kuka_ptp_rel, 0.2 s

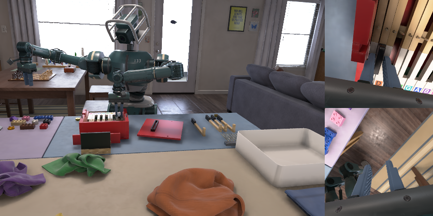R joints 81 116 -65 107 -81 105 19, 217 -569 176, -1 0 -100, -43 -90 0, 28. L joints 97 14 -99 112 -87 80 111, 339 -9 56, 1 0 -100, 24 -97 1, 16. Torso joints 265. Base. Camera 1622 259 507, -95 -2 -30, -4 100 4

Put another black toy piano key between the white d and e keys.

R: PTP_REL {A1 0.00, A2 0.03, A3 -0.06, A4 0.03, A5 -0.01, A6 -0.06, A7 -0.01}
L: PTP_REL {A1 3.61, A2 0.56, A3 2.49, A4 0.11, A5 4.59, A6 1.94, A7 -0.76}
